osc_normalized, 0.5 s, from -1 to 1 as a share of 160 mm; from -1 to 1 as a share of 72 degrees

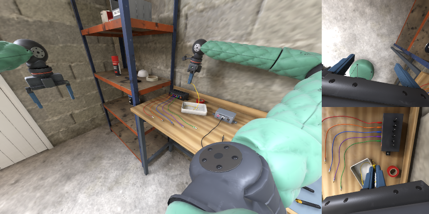R 422 -765 173, 16 1 -99, 17 -98 2, 6. L 793 -120 159, 0 0 -100, 0 -100 0, 110. Camera 115 -77 390, 55 -67 -50, -77 -63 0

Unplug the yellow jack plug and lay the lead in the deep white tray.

[-0.234, 0.391, -0.386, -0.043, 0.135, 0.541, 1.00, 0.002, 0.000, -0.002, 0.000, 0.000, 0.000, -1.00]
